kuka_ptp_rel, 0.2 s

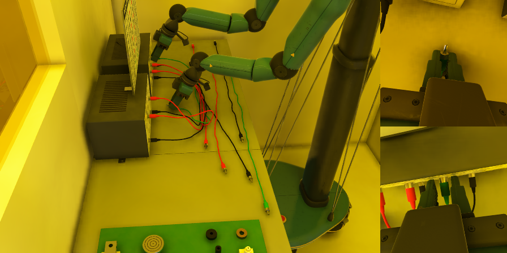R joints 3 17 86 2 -73 -3, 649 -240 122, 50 0 -87, 0 -100 0, 24. L joints -30 15 72 -16 -60 34, 577 -4 25, 51 0 -86, 0 -100 0, 13. Torso joints 802. Base. Camera 561 1235 895, -3 -78 -62, -100 6 -2

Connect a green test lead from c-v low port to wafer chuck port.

R: PTP_REL {A1 -0.02, A2 -0.06, A3 0.12, A4 -0.02, A5 -0.04, A6 0.02}
L: PTP_REL {A1 0.00, A2 -0.07, A3 0.12, A4 0.00, A5 -0.02, A6 -0.01}
L: GRIP(27.6)
